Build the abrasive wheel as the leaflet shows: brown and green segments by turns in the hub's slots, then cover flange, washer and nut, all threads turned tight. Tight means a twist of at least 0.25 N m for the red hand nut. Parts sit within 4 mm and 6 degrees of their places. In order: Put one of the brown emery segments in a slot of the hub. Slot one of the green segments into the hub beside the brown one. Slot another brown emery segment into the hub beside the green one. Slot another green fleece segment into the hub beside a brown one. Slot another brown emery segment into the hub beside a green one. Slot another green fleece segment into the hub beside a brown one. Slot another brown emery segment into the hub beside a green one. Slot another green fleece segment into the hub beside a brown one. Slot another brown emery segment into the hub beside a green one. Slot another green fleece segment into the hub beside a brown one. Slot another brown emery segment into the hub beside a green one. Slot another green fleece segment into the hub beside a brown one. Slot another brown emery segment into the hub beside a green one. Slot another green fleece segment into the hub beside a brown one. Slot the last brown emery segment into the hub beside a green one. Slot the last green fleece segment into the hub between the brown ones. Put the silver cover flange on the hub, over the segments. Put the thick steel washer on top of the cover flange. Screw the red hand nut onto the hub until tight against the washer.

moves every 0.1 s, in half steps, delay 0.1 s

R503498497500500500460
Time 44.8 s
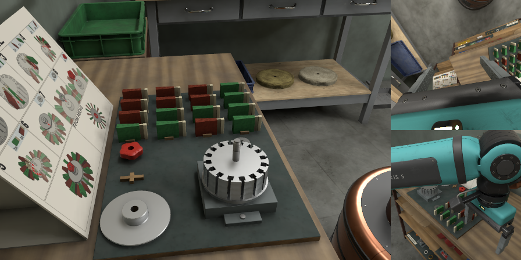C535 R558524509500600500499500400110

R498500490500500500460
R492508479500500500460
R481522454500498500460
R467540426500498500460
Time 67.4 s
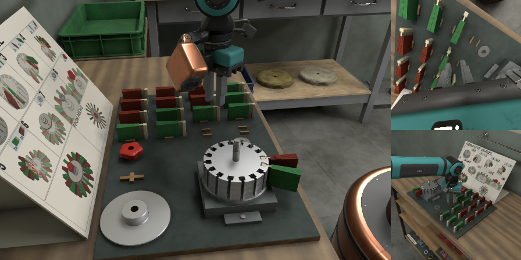C535 R508592411501600499566499425022

R457512597502596501500
R466510577502576501500
R475504555502554501500
R487502529502530501500
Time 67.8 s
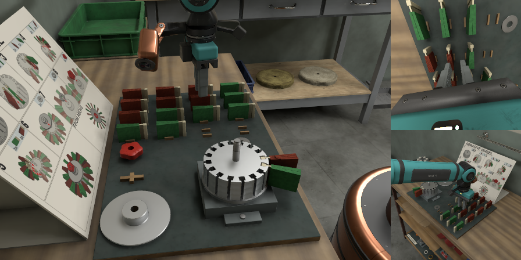C535 R501594425501600499520499402022

hold
hold
hold
hold
hold
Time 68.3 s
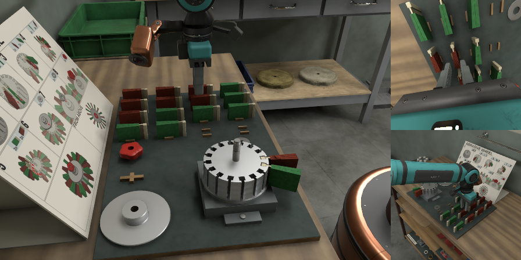C535 R500594428500600500511500401022

hold
hold
R502498496
hold
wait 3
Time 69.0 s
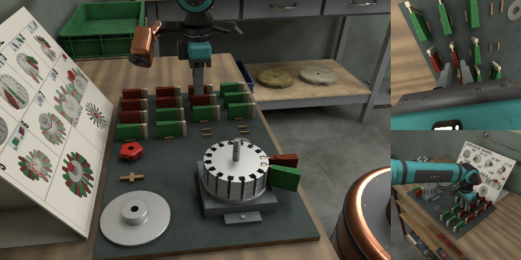C535 R500594428500600500511500401022

R502512501
R502524501
R502536501
R502540501
R502532501
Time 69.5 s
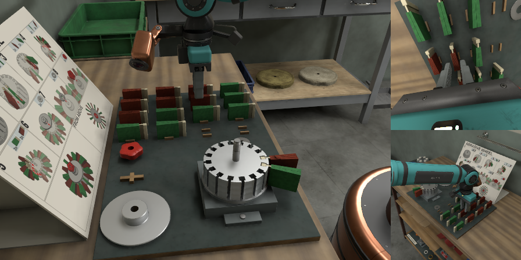C535 R500598428500600500511500401022

R503520499
R503508499
hold
hold
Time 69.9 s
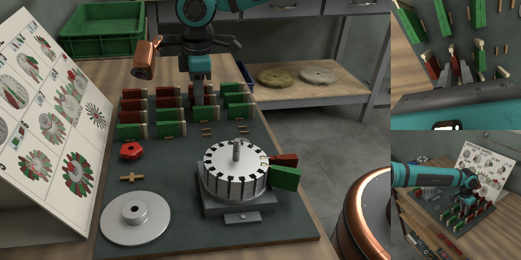C535 R500602428500600500511500401022

hold
R502498501500500500478
hold
hold
hold
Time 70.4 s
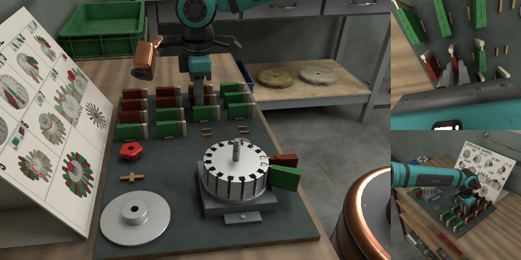C535 R500602428500600500511500401013

R501494498
R501478498
R503456499
R503424497
R505400494499494502500
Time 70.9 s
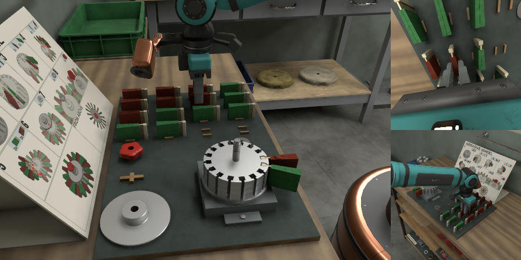C535 R500600428500600500511500401013

R512388473500480500500
R521390448500460500500
R533416416500434500500
R545446391500414500500
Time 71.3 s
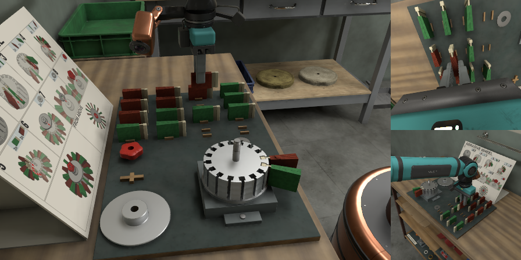C535 R501584424500600500520500402013

R551474372500398500500
R556488361500392500500
R557496357498388499500
R557498357498388499500
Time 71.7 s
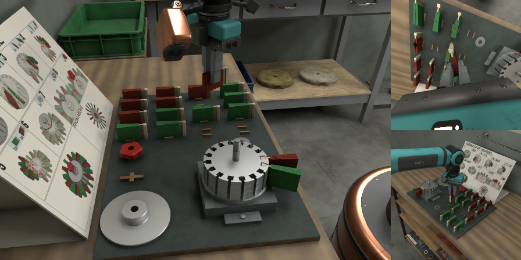C535 R508577406499600501566501425013

R557498357498386499500
R557498357498386499500
R559498358499386497500
R557500357499386497500
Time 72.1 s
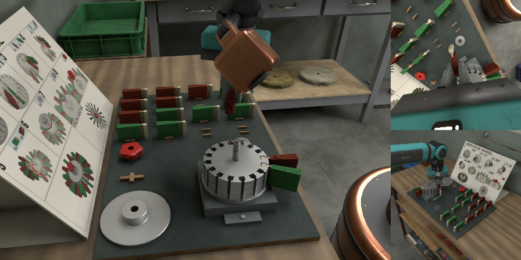C535 R518577380499600500599501486013

R557500357499386497500
R558500360498388499500
R554506369498396499500
R550514384498408499500
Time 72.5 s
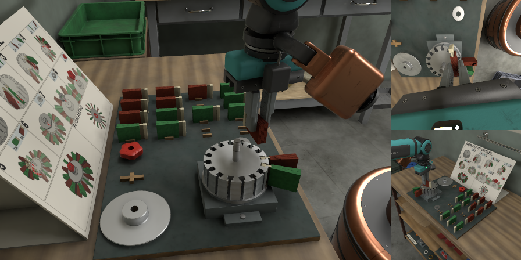C535 R525577360500600500592500540013

R537524413498430499500
R523528443498454499500
R513522471498476499500
hold
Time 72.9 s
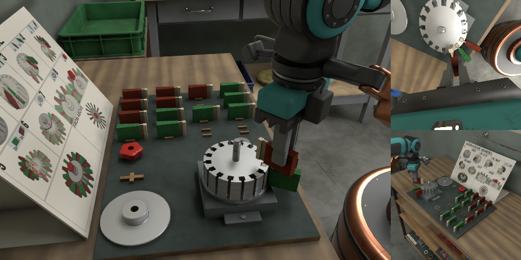C535 R531581344500600500566500575013

R503502497500496500500
hold
hold
hold
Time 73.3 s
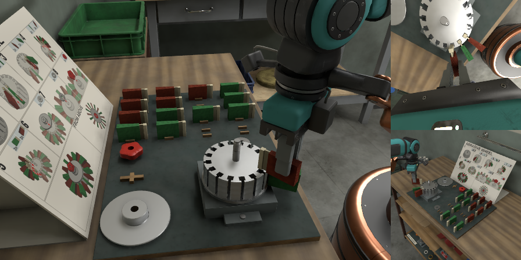C535 R532582342500600500563500578013

hold
R503498503
R502498505
hold
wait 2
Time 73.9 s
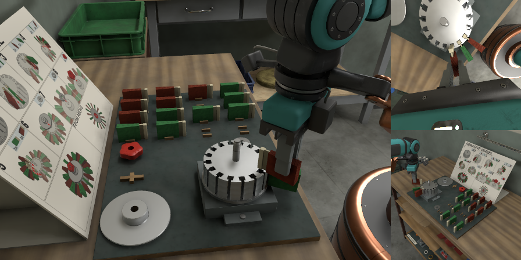C535 R532583343500600500563500578013

hold
R502500501
R504504502
R504510502
R502516501
R502526501
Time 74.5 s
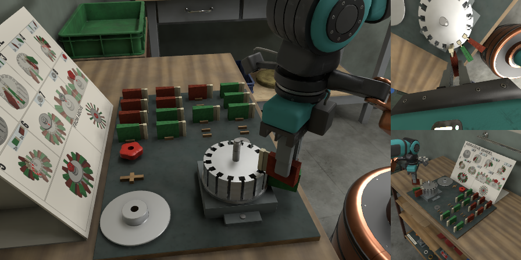C535 R532583343500600500563500578013

R501536503
R501542503
R501542503
R502534501
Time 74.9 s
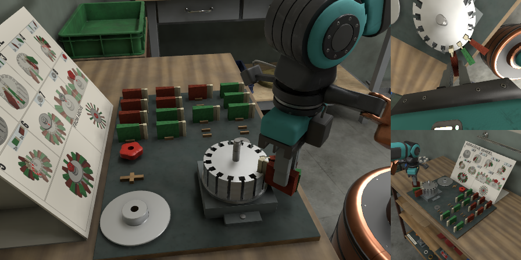C535 R532590343500600500563500578013

R502524501
R504514502
hold
hold
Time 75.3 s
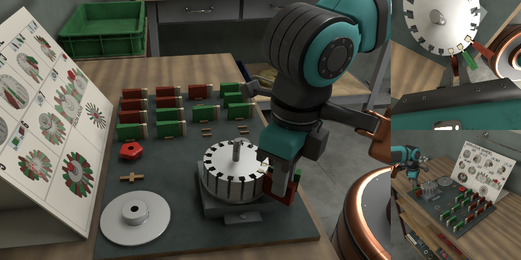C535 R532594343500600500563500578013

hold
hold
R501498503500500500510
R501498503500500500509
hold
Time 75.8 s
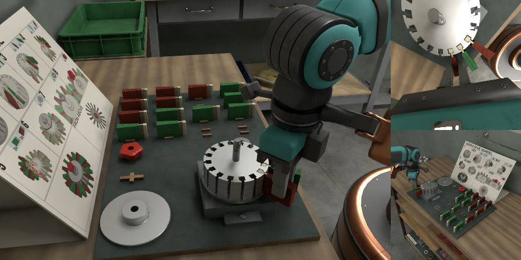C535 R532594343500600500562500578019

hold
R502486501
R502468501
R498440504500504500500
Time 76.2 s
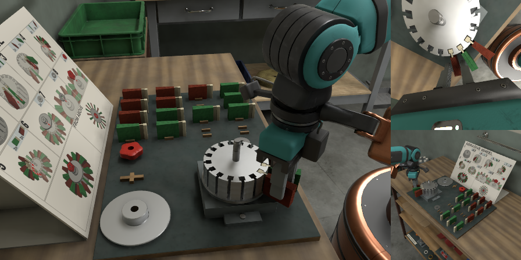C535 R532594343500600500562500578022

R493412510500510500500
R480406524500528500500
R463418543500552500500
R445444563500576500500
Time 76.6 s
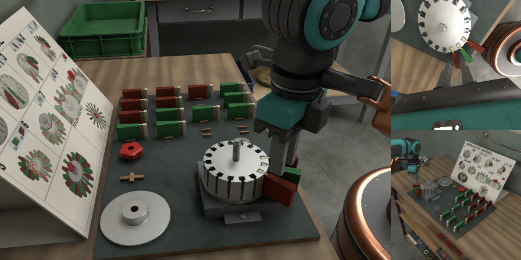C535 R530581345500600500569500572022

R428470582500596500500
R419486593500610500500
R415496598499616502500
R412500599501620503500
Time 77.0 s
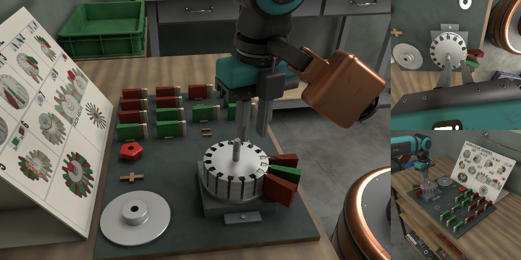C535 R517576359501600500598499520022

R411510600501620503500
R411520600502620501500
R411536600500620500500
R412548599501620503500
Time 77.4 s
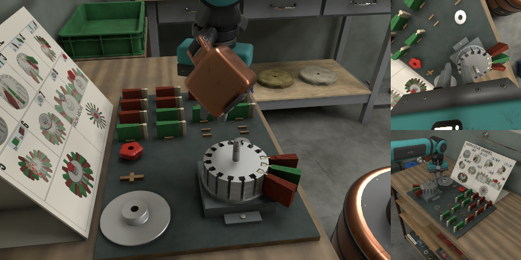C535 R503579375501600500589499454022

R412560599501620503500
R415562598501616503500
R419562593502610501500
R430552578502594501500
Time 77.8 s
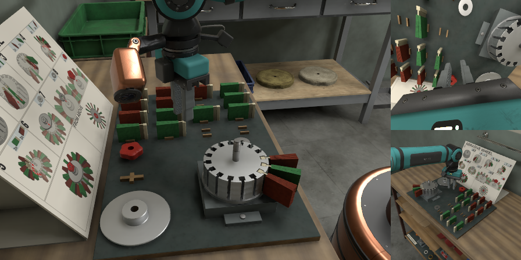C535 R489589390501600499543499410022

R448538558502570501500
R468522538501544503500
R485510519501522503500
hold
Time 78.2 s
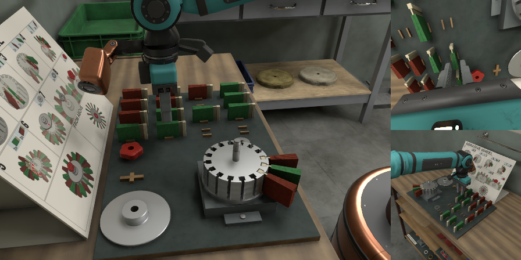C535 R482594398500600500513500401022

hold
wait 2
R502498501500500500500
R502500501
R502512501
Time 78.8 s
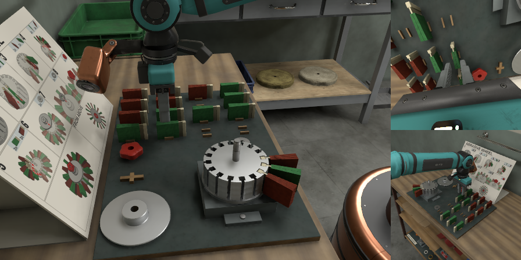C535 R482594398500600500511500401022

R503524499
R503536499
R503538499
R502532501
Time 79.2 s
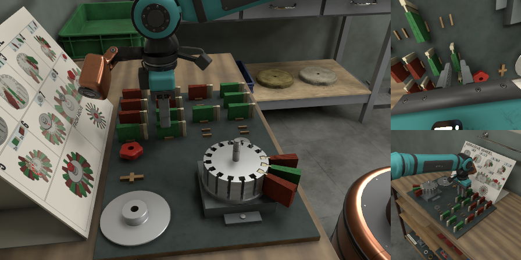C535 R482599398500600500511500401022

R500520500
R502510501
hold
R502500501
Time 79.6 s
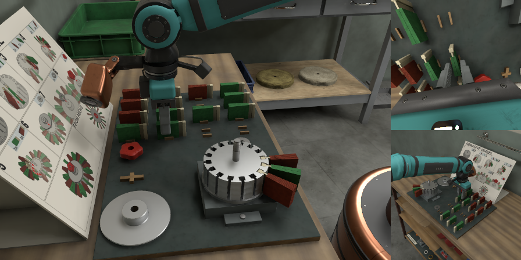C535 R482602398500600500511500401022

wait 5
R501498498
hold
hold
hold
hold
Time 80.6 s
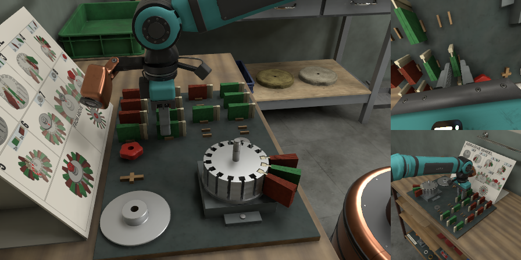C535 R481602398500600500511500401022

R502496501500500500478
hold
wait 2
R502488501
R502468501
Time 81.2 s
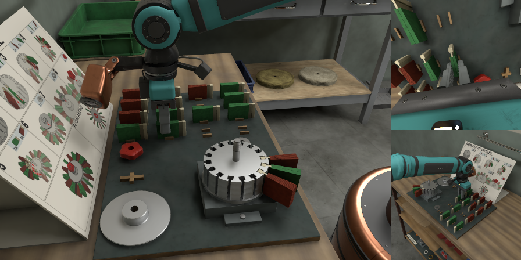C535 R481602398500600500511500401013

R503440499
R505410498500498500500
R513388486500486500500
R528378467500468500500
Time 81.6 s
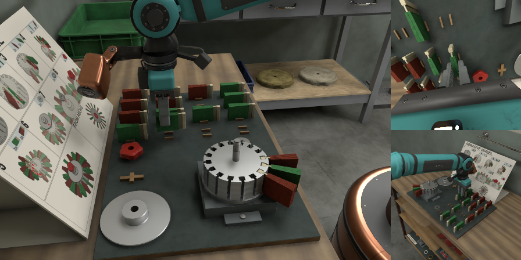C535 R481595398500600500511500401013

R547382440500444500500
R566398411500418500500
R582424390500398500500
R591454379500388500500
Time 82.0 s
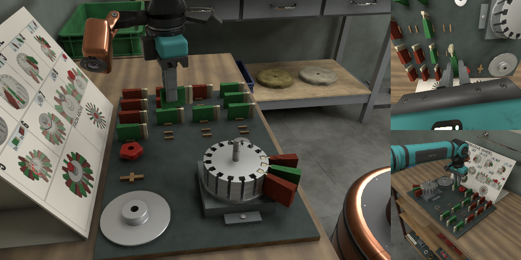C535 R487577390500600500536500407013

R597478372498382499500
R597494370499382497500
R597498370499380497500
R597498370499380497500
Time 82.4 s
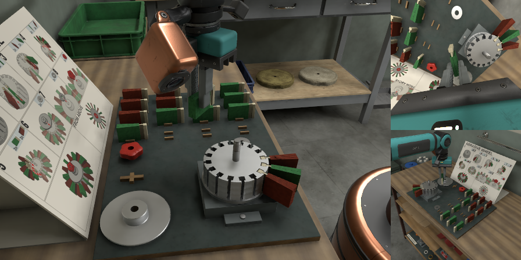C535 R502571370499600501585501447013

R598500373499382497500
R595502376498384499500
R584518391498398499500
R568542412498418499500
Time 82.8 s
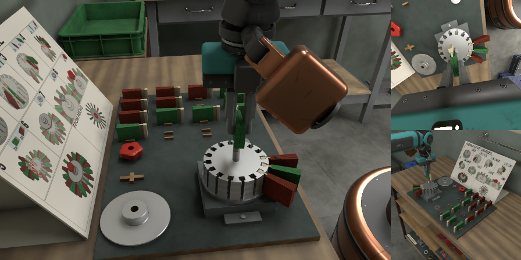C535 R516572349499600501600500510013

R547558440499444497500
R528560467499468497500
R513546486
R506526496500494500500
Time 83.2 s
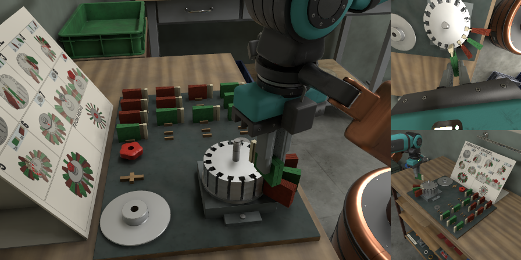C535 R525579338500600500589500546013

hold
hold
hold
hold
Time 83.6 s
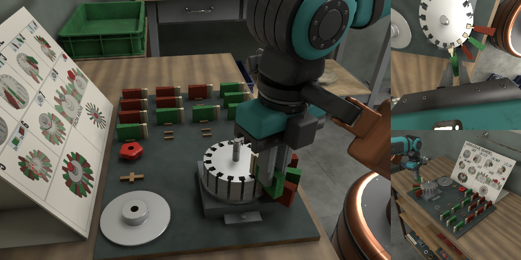C535 R526583337500600500588500548013

hold
hold
R503496503
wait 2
R503500503
R503506503
R503512503
R501516503
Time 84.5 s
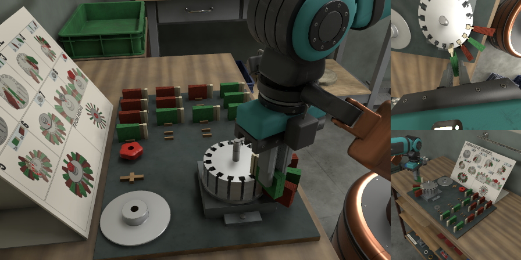C535 R526583337500600500588500548013

R501526503
R501534503
R502542501
R504542502
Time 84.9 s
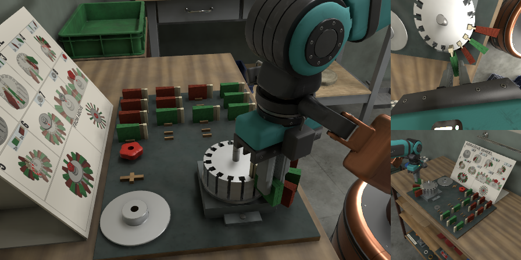C535 R526589337500600500588500548013

R502534501
R502524501
hold
hold
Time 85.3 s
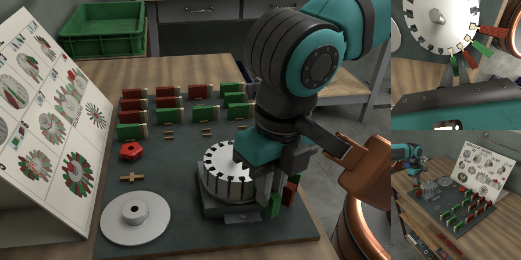C535 R526594337500600500588500548013

hold
R501498503
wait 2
R502498501500502500510
R502498501500502500509
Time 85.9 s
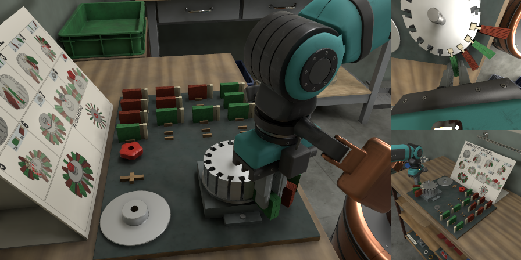C535 R526594337500600500588500548013

hold
hold
R503486503
R503468503
R499440506499502502500
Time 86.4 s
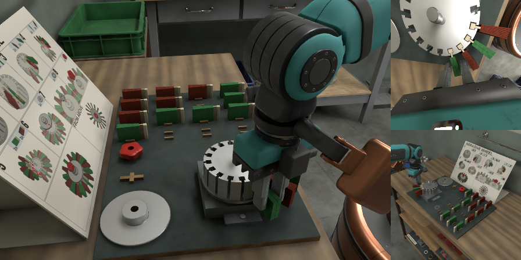C535 R526594337500600500588500547022

R492410512499508502500
R475402531498522504500
R451414557498542504500
R423442584498564505500
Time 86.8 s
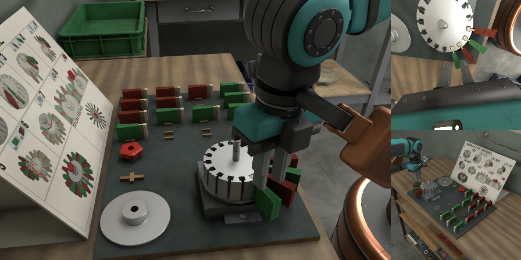C535 R524583339499600500590501544022

R402468605497582507500
R390486619496592509500
R386494627495596511500
R383502629492598512500
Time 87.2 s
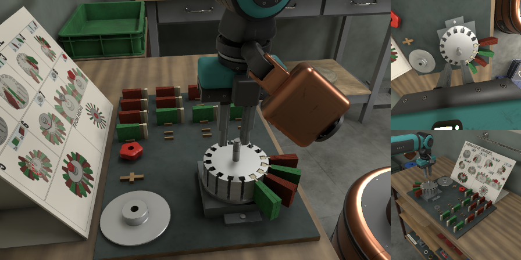C535 R508576356496600499600504498022

R382510631491600511500
R382524631491600511500
R379538632489600510500
R380552630488598512500
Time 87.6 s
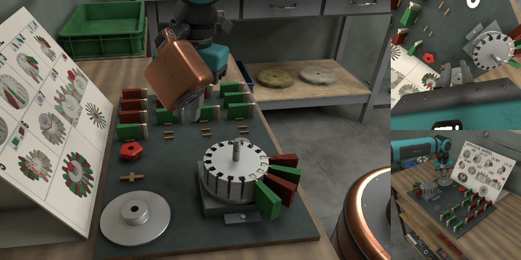C535 R489578376490599498584508446022

R380560630486598511500
R385564626486596511500
R391562622484592511500
R408552603487578510500
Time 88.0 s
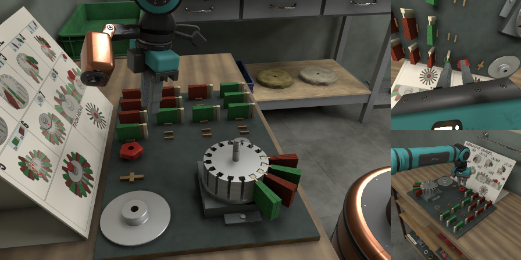C535 R470588397484599498543505410022

R429538580490558507500
R456522550493538506500
R478512525
hold
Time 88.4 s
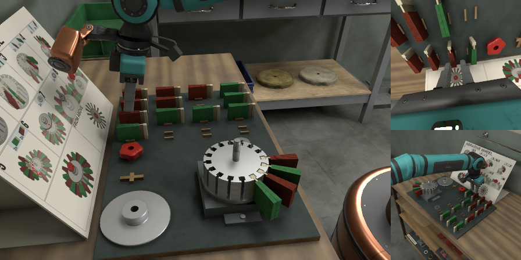C535 R460594408480598498514500401022

R498498504
hold
hold
hold
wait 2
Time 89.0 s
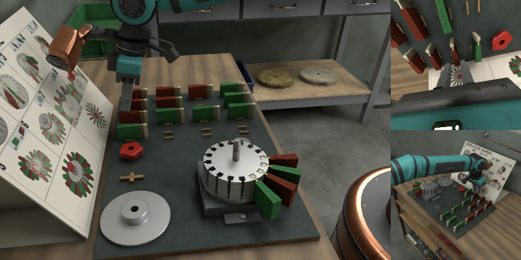C535 R459594410479598498511500401022

R502498496
hold
hold
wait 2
R502510501
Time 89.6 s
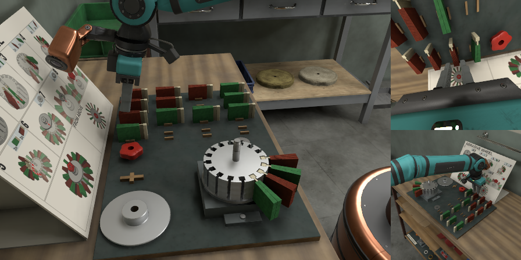C535 R459594409479598498511500401022

R502526501
R502538501
R502540501
R502532501
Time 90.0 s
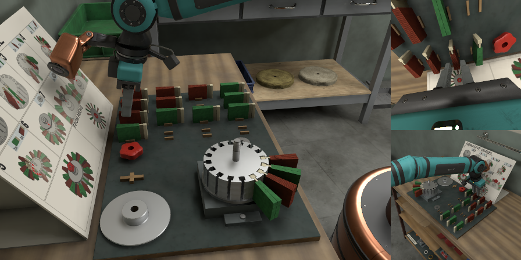C535 R458599409479598498511500401022

R502520501
R503510499
hold
hold
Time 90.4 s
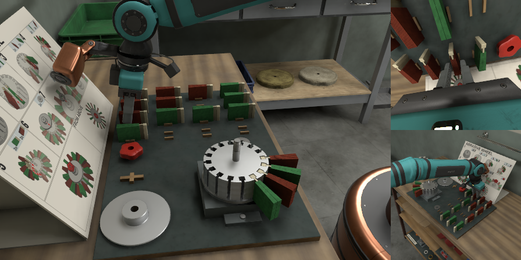C535 R459602409479598498511500401022

hold
hold
R502496501500500500478
hold
hold
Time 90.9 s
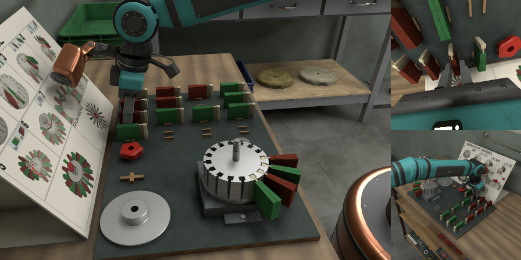C535 R459602409479598498511500401014

hold
R500488500
R500468500
R503440499
R505410498500498500500
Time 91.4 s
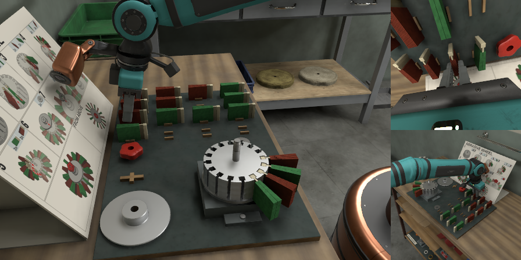C535 R458601409479598498511500401013

R515388485501490498500
R529378465502478496500
R552382438504462495500
R574396408504446495500
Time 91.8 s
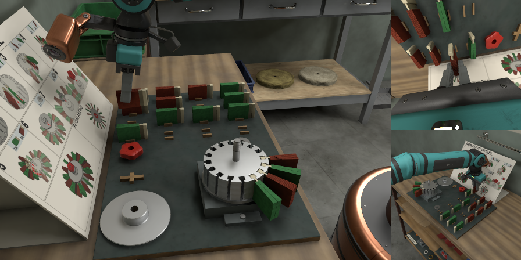C535 R461583406480598497518501402013

R592424388502434495500
R602454375503426493500
R606480370501422492500
R607492368501420494500
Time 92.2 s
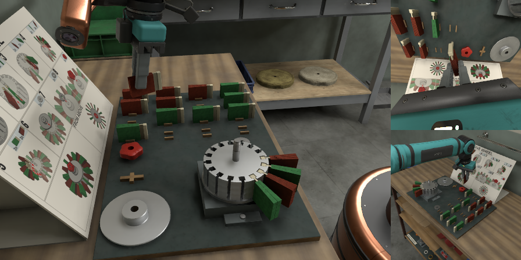C535 R473572391484599494546502411013

R607498368498420495500
R608498366495420496500
R608498366495420496500
R608500366495420498500
